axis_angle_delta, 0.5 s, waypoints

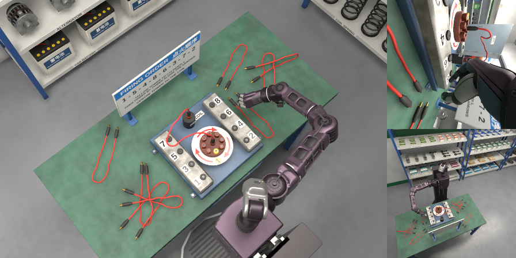R 459 -431 110, 73 -1 -68, 2 100 0, 15, tips 13 20 104, 13 59 105, 6 37 62, -8 34 55, -18 33 50. Base. Camera 6 274 1744, 28 -26 -93, -66 -75 1

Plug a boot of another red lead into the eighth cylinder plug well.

position: 2.4 -0.1 -7.1; rotation: -0.53 0.08 -0.84 0.7; gripper: 1.5; thumb: 0.0 0.0 0.0; index: 0.0 0.0 0.0; middle: 0.0 0.0 0.0; ring: 0.0 0.0 0.0; little: 0.0 0.0 0.0
